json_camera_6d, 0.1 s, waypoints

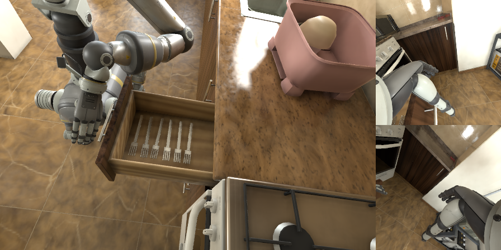R -430 -116 365, -14 51 85, -10 85 -52, 81, tips 13 -10 103, 18 89 104, 3 90 105, -11 90 102, -24 88 86. L -307 0 550, -52 51 68, -16 -85 51, 81, tips 13 10 103, 18 -89 104, 3 -90 105, -11 -90 102, -24 -88 86. Camera 684, 14 -51 -85
{"right": {"position": [-0.430, -0.116, 0.365], "rotation": [0.986, 0.155, 0.068, -0.097, 0.849, -0.520], "gripper": 0.081, "thumb": [0.013, -0.010, 0.103], "index": [0.018, 0.089, 0.104], "middle": [0.003, 0.090, 0.105], "ring": [-0.011, 0.090, 0.102], "little": [-0.024, 0.088, 0.086]}, "left": {"position": [-0.307, 0.000, 0.550], "rotation": [-0.837, -0.159, -0.524, -0.158, -0.846, 0.509], "gripper": 0.081, "thumb": [0.013, 0.010, 0.103], "index": [0.018, -0.089, 0.104], "middle": [0.003, -0.090, 0.105], "ring": [-0.011, -0.090, 0.102], "little": [-0.024, -0.088, 0.086]}}

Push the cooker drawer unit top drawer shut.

{"right": {"position": [-0.430, -0.116, 0.366], "rotation": [0.986, 0.154, 0.068, -0.097, 0.849, -0.520], "gripper": 0.081, "thumb": [0.013, -0.010, 0.103], "index": [0.018, 0.089, 0.104], "middle": [0.003, 0.090, 0.105], "ring": [-0.011, 0.090, 0.102], "little": [-0.024, 0.088, 0.086]}, "left": {"position": [-0.353, -0.012, 0.605], "rotation": [-0.764, -0.086, -0.640, -0.329, -0.801, 0.500], "gripper": 0.081, "thumb": [0.013, 0.010, 0.103], "index": [0.018, -0.089, 0.104], "middle": [0.003, -0.089, 0.105], "ring": [-0.011, -0.090, 0.102], "little": [-0.024, -0.088, 0.086]}}
